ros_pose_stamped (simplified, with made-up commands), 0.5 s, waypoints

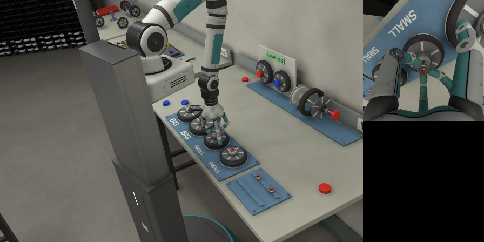R 302 -10 77, 0 0 -100, 97 -23 0, 21, tips 0 -19 132, 94 -31 142, 11 15 133, -11 15 133, -99 -32 140. Base. Camera -506 -1010 957, 46 72 -53, 77 -61 -17
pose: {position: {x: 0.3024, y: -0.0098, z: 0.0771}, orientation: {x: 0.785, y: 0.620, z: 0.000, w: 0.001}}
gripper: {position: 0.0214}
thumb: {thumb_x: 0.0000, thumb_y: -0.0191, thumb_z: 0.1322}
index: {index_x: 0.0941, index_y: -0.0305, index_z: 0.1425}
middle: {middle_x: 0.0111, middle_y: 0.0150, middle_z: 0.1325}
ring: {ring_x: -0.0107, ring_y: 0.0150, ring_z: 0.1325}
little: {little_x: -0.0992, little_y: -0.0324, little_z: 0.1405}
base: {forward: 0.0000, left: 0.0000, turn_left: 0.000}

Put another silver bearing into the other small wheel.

pose: {position: {x: 0.3026, y: -0.0099, z: 0.0685}, orientation: {x: 0.785, y: 0.620, z: 0.000, w: 0.001}}
gripper: {position: 0.0068}
thumb: {thumb_x: 0.0000, thumb_y: -0.0162, thumb_z: 0.1305}
index: {index_x: 0.0937, index_y: -0.0305, index_z: 0.1426}
middle: {middle_x: 0.0093, middle_y: 0.0128, middle_z: 0.1310}
ring: {ring_x: -0.0095, ring_y: 0.0127, ring_z: 0.1309}
little: {little_x: -0.1022, little_y: -0.0333, little_z: 0.1384}
